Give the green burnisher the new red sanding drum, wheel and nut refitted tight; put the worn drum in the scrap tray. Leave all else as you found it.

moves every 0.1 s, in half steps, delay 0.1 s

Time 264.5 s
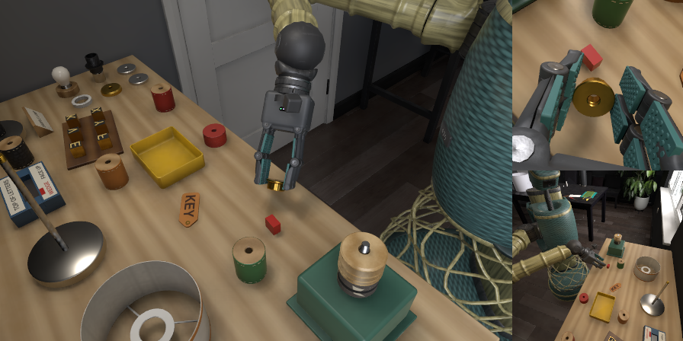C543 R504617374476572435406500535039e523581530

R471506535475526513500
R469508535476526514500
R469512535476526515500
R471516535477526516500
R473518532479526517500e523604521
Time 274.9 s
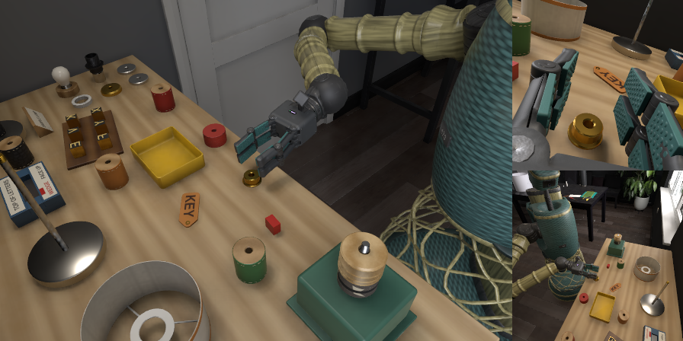C543 R495614389432515428427500569054e539624549

R527414453515488487506
R535424441515488487500
R540434430514488489506
R546446422514488489500
R547458418514488489507
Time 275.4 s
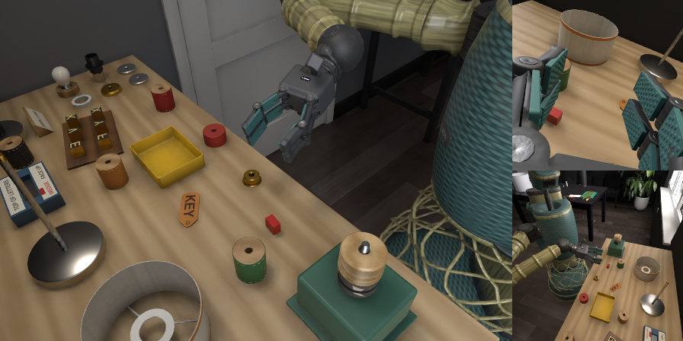C543 R505595372443532424420500560066e524593535

R551468415516486489500e454422412
R552474413515486491503e458430407
R550480413515488491500
R552482412516488489500
R552482412516488489500
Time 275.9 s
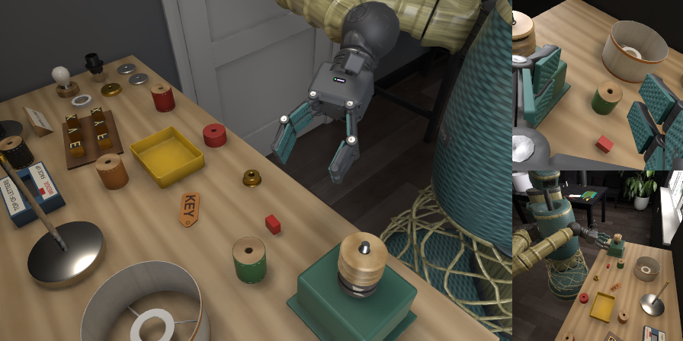C543 R519588348456548424413500550076e514572508

R552482413515488491500
R549480419514488493500e487448402
R546478426514488493500e491456411
R532480447509490495500
R519484467505494498500
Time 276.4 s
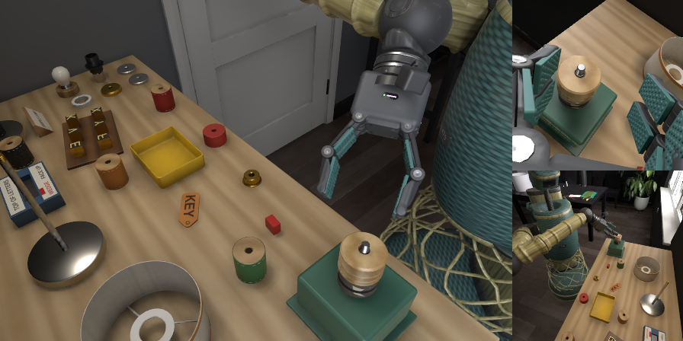C543 R531583329467560427409500541076e511559487

R508492486
hold
hold
hold
R497516492
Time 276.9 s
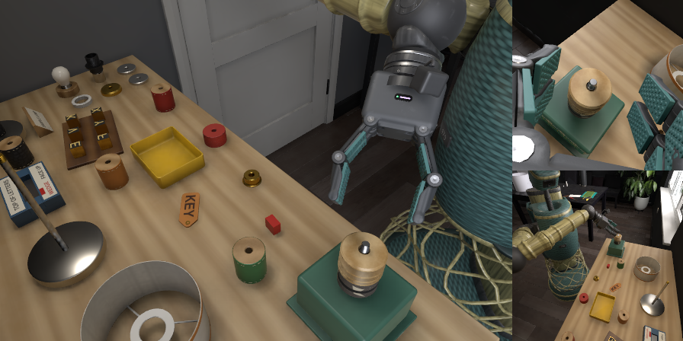C543 R533582326468561428408500540076e511556481

R493534482
R488548473
R487554470
R490548474
R491536481
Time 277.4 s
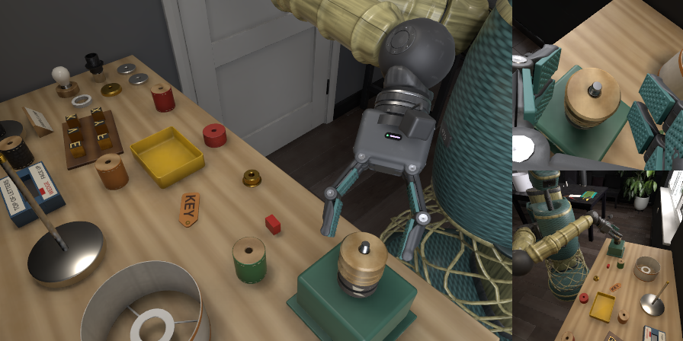C543 R530593320468561428408500540076e508561476

R495518491500500500500
hold
hold
R500498500500500500460
R500500500500500500460
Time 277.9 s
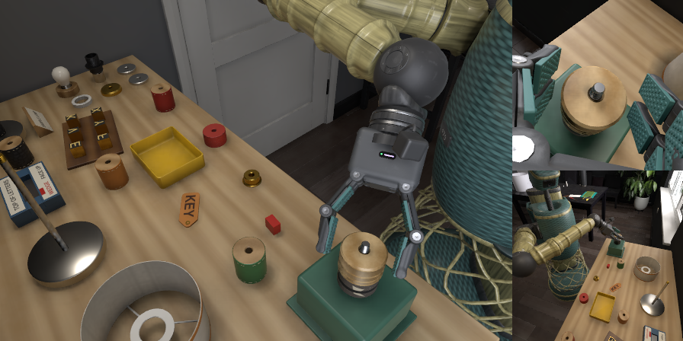C543 R529596318468561428408500540074e507564474

R500500500500500500460
R500500500500500500460
R498500499500500500490
R500500500500500500490
R500500500500500500490
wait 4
R500482500
R500462500e506480501
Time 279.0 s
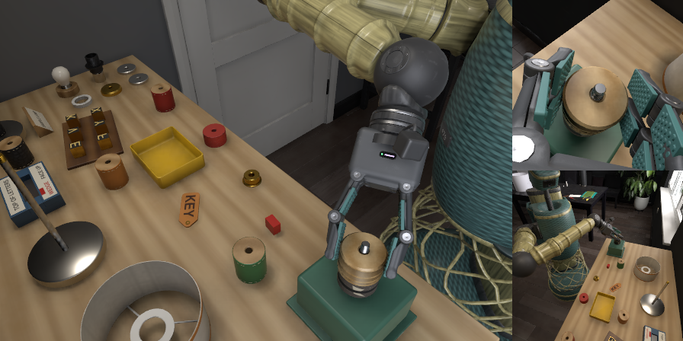C543 R529596318469561427408500540055e508563474

R499442502e510470502
R499432502e512464503
R496442509e510470511
R492460523e509482524
R488490552e506506555
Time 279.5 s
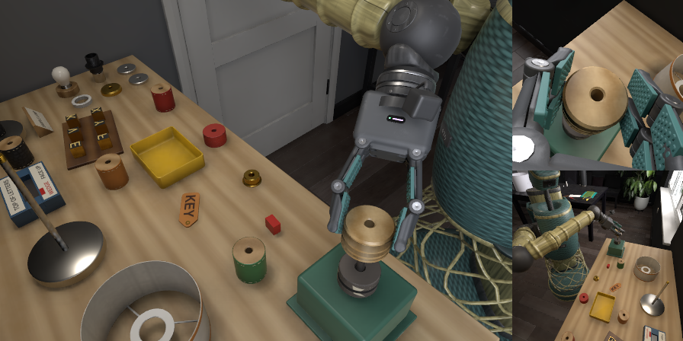C543 R529583319469562428408500540055e510557475

R487518578e506526581
R489546585e504544589
R491566579e507548584
R495580566e504556570
R499588556e503562558
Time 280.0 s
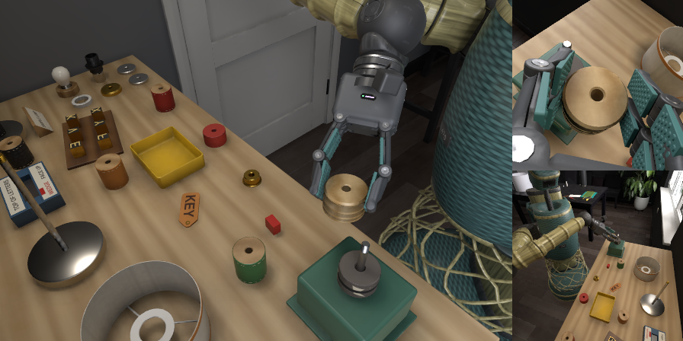C543 R526592340469561427408500540055e511568499

R501596547e502566545
R503598537e501570533
R506594527e499568522
R507586518e499564513
R505564509e498548504
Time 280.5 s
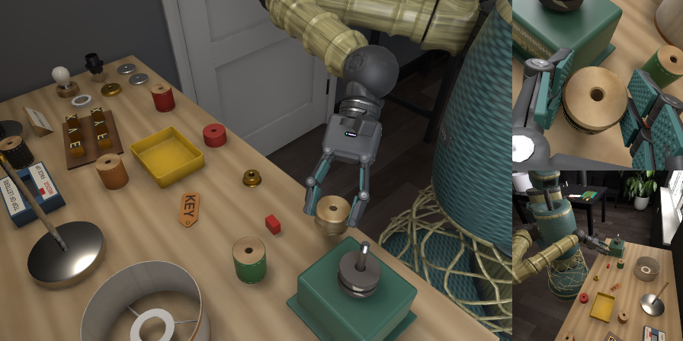C543 R526618350469561427408500540055e511587509

R502542505e500530500
R501528503e500520500
R502520501e500518496
R500510500
hold
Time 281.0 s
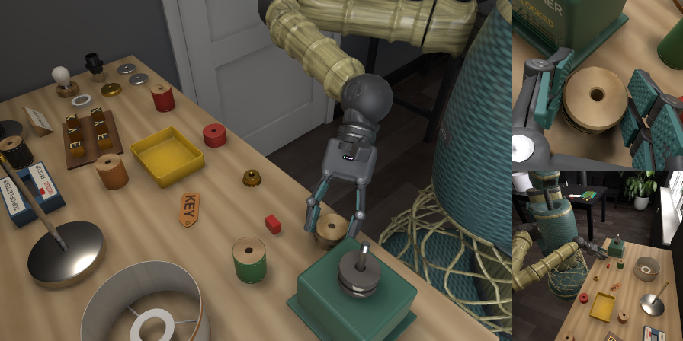C543 R527627351469561427408500540055e511593509

hold
R500504500502500501513
hold
hold
hold
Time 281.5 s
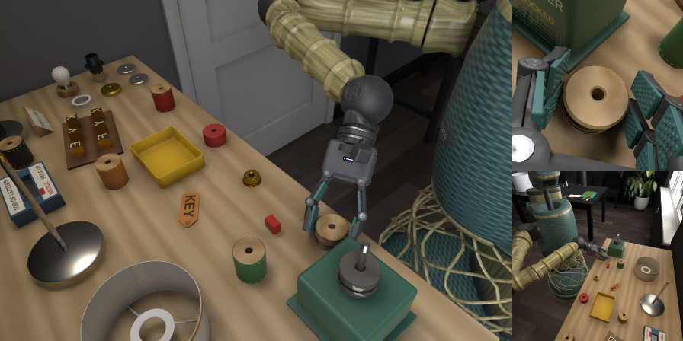C543 R527627351468561428408500540068e511593509

hold
hold
R503480503
R505458509
R503434508
R499414502498500499503e510440507
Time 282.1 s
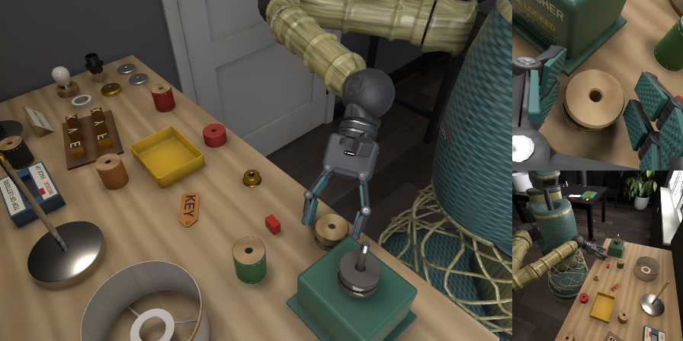C543 R527623352468561428408499540068e512589510

R498404484e505436489
R500404465497500501500e499432467
R507418440e489438441
R515436421e483448416
R519452412497500501500e481462404
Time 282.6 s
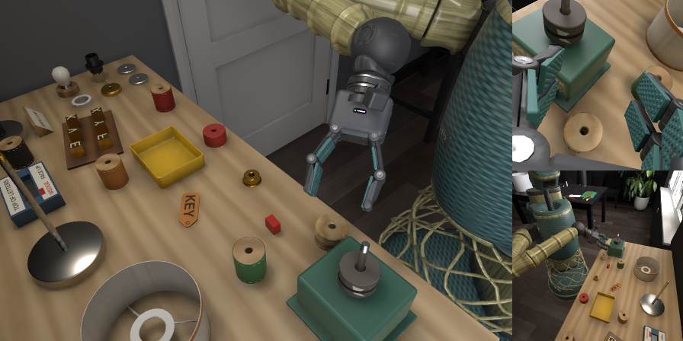C543 R528599345468560427408500540071e512571503

R522462416e484472408
R518472440e492476433
R511476465497500501500
R506486487
R502496496
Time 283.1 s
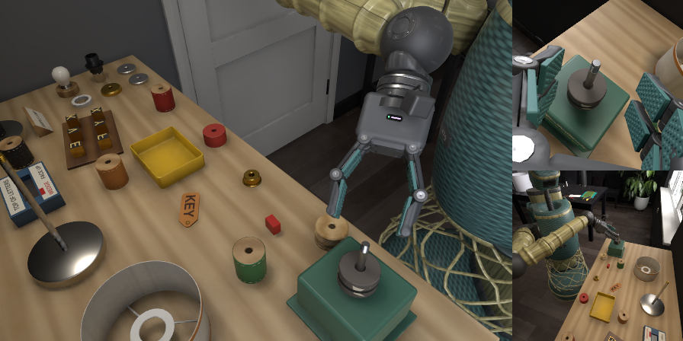C543 R533589327468559426408500540071e509562483

hold
hold
R495516491
R491534481
R489548471
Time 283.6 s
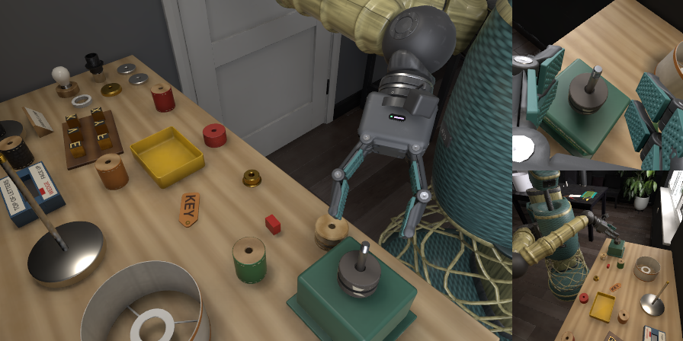C543 R532591325468559426408500540071e508564480

R488554468
R491548472
R492536479
R496518489
hold
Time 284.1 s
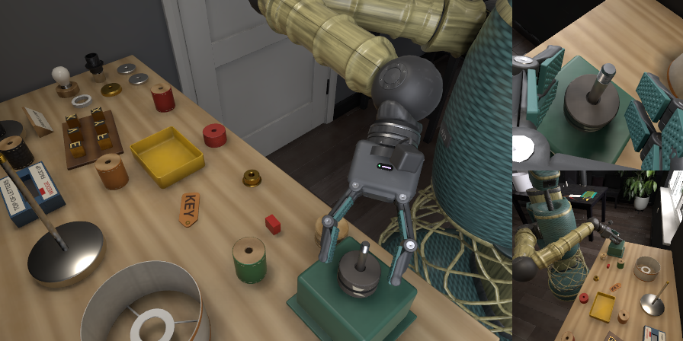C543 R529602319468559426408500540071e506570475

hold
R500498500500500500460
R500500500500500500460
R500500500500500500460
R500500500500500500460
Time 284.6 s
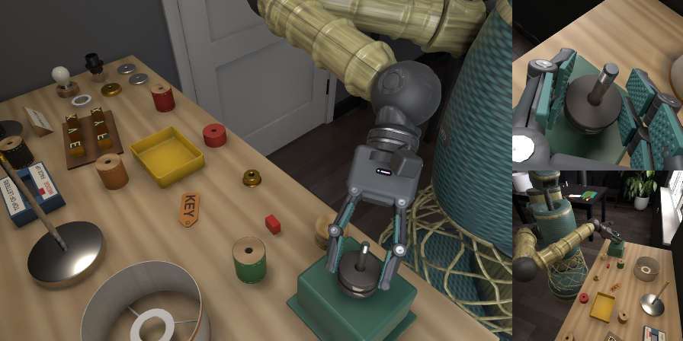C543 R529603318468559426408500540051e506571474

R500500500500500500490
R500500500500500500490
R500500500500500500490
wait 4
R500480500
R500458500e505480498
R500438500
R500426500
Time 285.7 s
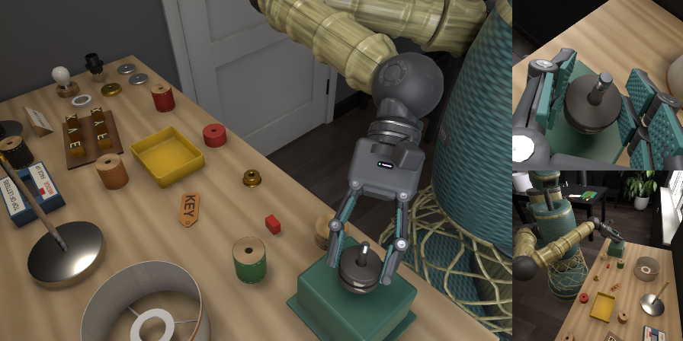C543 R529597318468559426408500540051e507566475

R500422500
R497426501
R490448513499502502500
R476474529500506500500
R457492553500510500500e504510554
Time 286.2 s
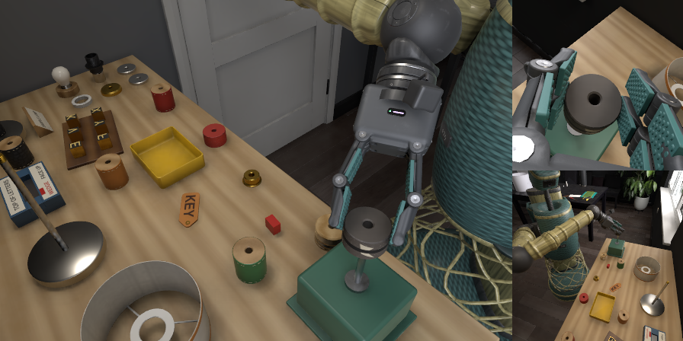C543 R528580320467559426409500541051e510557479

R442502573500512500500
R433512582500514500500
R435518583500514500500
R435522578500514500500
R434526580502516501500e516528573
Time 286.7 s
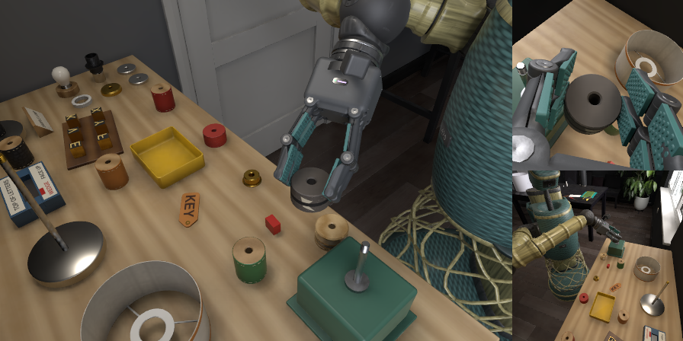C543 R511582340459559430414500551051e513563501

R436528581502516501500
R436528579500514500500
R436526579500514500500
R436530581500516500500
R436530581500516500500e526532564
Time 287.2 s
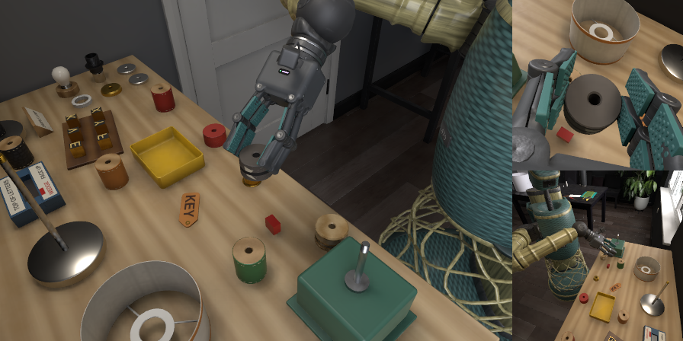C543 R493590362449559437422500563051e519571521

R436530579502514501500e526532560
R436532579503514499500e528528556
R436532579500516500500e529526552
R436530579500516500500e529528552
R438530580500514500500e530526546
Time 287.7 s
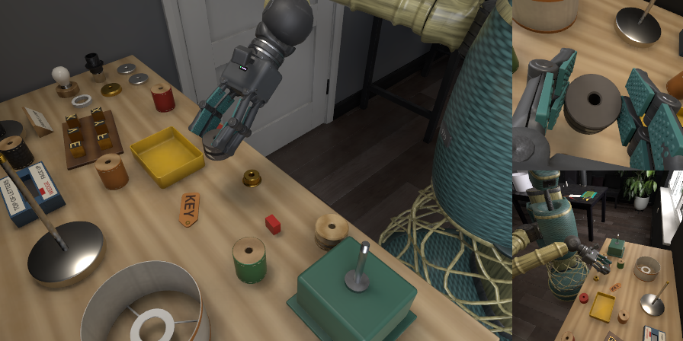C543 R477598382442559444431500572051e526578534

R438532580500514500500e531524544
R438530580502516501500e528526541
R440528576502514501500
R446526568500512500500
R459518552500510500500
